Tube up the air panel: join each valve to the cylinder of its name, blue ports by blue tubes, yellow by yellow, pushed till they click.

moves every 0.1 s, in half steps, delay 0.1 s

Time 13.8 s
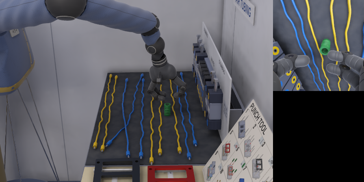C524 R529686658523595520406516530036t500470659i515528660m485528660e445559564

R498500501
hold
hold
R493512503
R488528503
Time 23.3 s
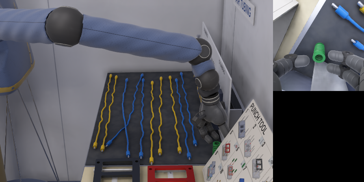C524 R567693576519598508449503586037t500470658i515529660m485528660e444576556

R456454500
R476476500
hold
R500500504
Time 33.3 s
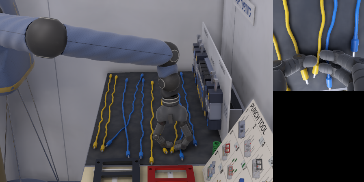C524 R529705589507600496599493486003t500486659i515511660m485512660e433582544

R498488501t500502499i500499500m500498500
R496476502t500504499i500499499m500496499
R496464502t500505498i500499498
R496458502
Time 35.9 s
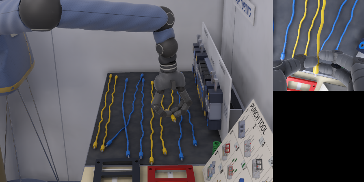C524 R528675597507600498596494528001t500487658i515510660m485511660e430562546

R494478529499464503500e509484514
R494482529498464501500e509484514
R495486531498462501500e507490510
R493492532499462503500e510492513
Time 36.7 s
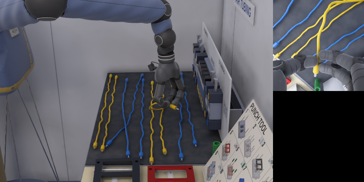C524 R526671610505600500566497575001t500487658i515510660m485511660e433556552

R499510531500462500500
R499514531500462500500
R498516529498464501500
R502516528498464501500
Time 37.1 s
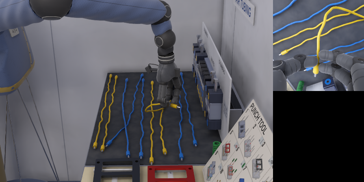C524 R526675617505600500539498592001t500487658i515510660m485511660e437556556

R505518529497462499500
R507520530497462499500
R509524529499464498500
R515526528500464500500
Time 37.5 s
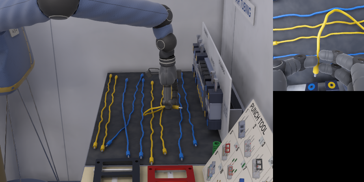C524 R528680623505600500512499599001t500487658i515510660m485511660e442557560

R521530526498466501500
R532532527497478499500
R544534528499490498500
R545528521
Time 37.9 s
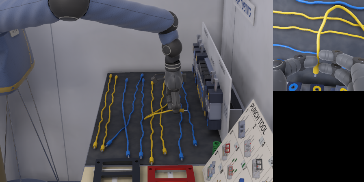C524 R534687628505600500495500600001t500487658i515510660m485511660e447560565

R540516510
R530508504
R521502502e516508519
R510498502
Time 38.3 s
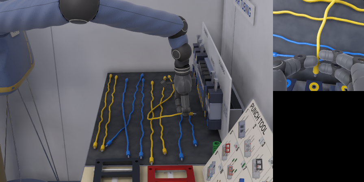C524 R543692630504600500494500600001t500487658i515510660m485511660e454564573

hold
hold
hold
hold
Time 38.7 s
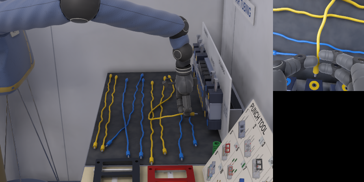C524 R543691630505600500494500600001t500487658i515510660m485511660e454563573

R510494502
R520492504
R521492503500498500500
R518492501
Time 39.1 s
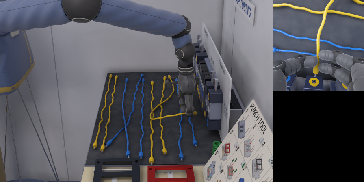C524 R546691630505600501494500600001t500487658i515510660m485511660e455564575

R513494500
R510496502
R506498504
R506502504
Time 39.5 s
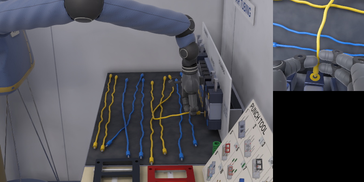C524 R550690630505600501493500600001t500487658i515510660m485511660e456564577

R505504502
R504502500
R504500500
R503498503
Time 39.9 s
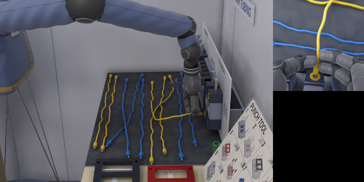C524 R551692630505600501493500600001t500487658i515510660m485511660e457565578

R502498504
hold
hold
hold
R506494499t500508496i500494497m500493497
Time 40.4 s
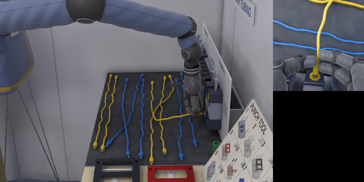C524 R551692630505600501493500600001t500487658i515510660m485511660e458565578

R510494498t500512493i500491495m500490495
R513494499i500490495
R516494501t500512492m500489494
R516496501m500488494
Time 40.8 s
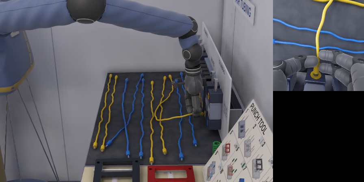C524 R553692630505600501493500600000t500488658i515509660m485511660e458566579

R519494502
R522494501
R525494502
R521496502
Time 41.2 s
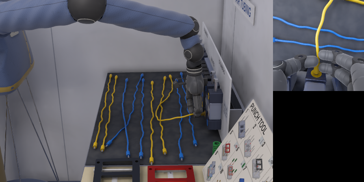C524 R554692629505600501493500600000t500489658i515509660m485512660e459566581

hold
R521494502
hold
hold
R512494503e505496511
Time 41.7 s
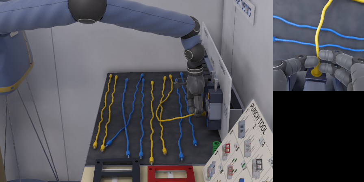C524 R554692629505600501493500600000t500489658i515509660m485512660e460567581

R506494504
R497494503
R493494503
R491496504t500512493
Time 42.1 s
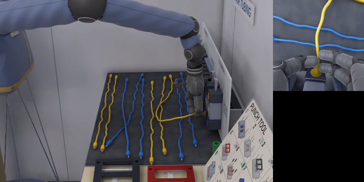C524 R554692630505600501493500600000t500489658i515509660m485511660e459565580

hold
Ri500490494
hold
R495496503
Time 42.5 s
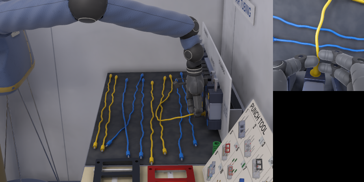C524 R554692630505600501493500600000t500489658i515509660m485510660e459565580

R496496502t500507495i500495496m500494496
R499496503t500497499i500504499m500503499
R499494503t500490501i500511500m500509500
R496490502t500489501i500511500m500510500
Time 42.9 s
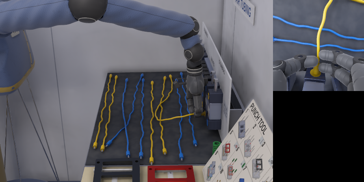C524 R554692630505600501493500600005t500485658i515513659m485513660e459565580

R485480507
R474472516t500497500
R469462534m500501500
R467460553
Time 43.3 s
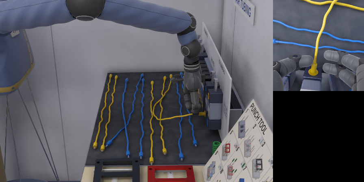C524 R551688632505600501493500600021t500477659i515521660m485521660e457563579

R467462577500490500500e507476525
R469468594500480500500
R472474601499472503500
R476482599499468503500
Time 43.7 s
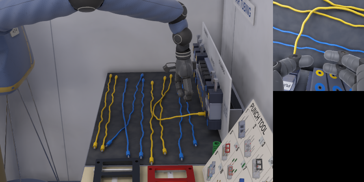C524 R543680652505600501480500598021t500478659i515521660m485521660e459556585

R480486595500464500500e523488553
R481490588500464500500e520488552
R482492585501464502500e520492552
R483496583501464502500e521496554
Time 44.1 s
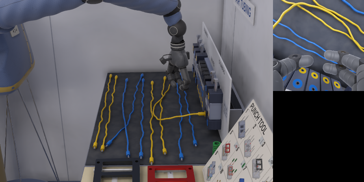C524 R540678669504600502458500591021t500478659i515521660m485521660e462553594

R487496581500464500500
R488498578500464500500
R488500578500464500500
R488500578500464500500e517498560
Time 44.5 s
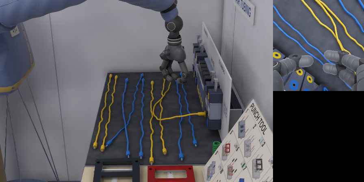C524 R537678686503600503435500576021t500478659i515521660m485521660e466551606

R488502578500464500500e516496563
R487502581500464500500
R487504581500464500500
R488506583500464500500
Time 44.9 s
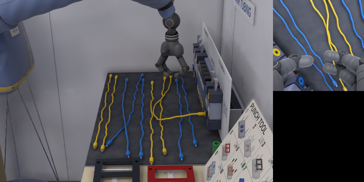C524 R535680706502600503414500552021t500478659i515521660m485521660e470550623

R489508586500464500500
R488510589500464500500e513508580
R488514594500464500500e510506588
R489516600500466500500
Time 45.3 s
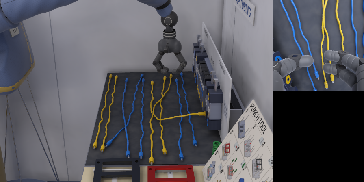C524 R533683725500600503404500526021t500478659i515521660m485521660e473550640

R488524603500474500500
R489528600501482497500
R489530586501490497500
R491530570
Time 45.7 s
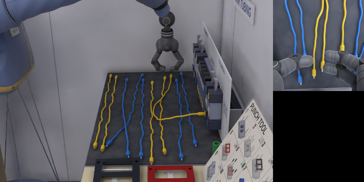C524 R531689746500600503401500512021t500478659i515521660m485521660e474556659

R493532552e504532551
R496530535
R496524520
R495518509
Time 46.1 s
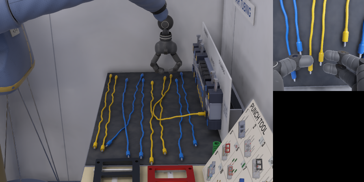C524 R530696754500600503401500512021t500478659i515521660m485521660e475561667

R499508503
R498502501
hold
hold
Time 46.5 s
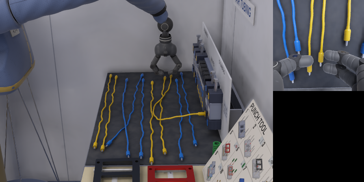C524 R530697755500600504401500512021t500478659i515521660m485521660e475562667

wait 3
R498498501
hold
hold
R492508493
R489516485500498500500
R489524485
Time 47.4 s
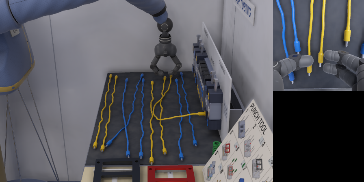C524 R529699753501600504401500512021t500478659i515521660m485521660e476563665

R491526491500498500500
R494524496
R498516501
R498508501
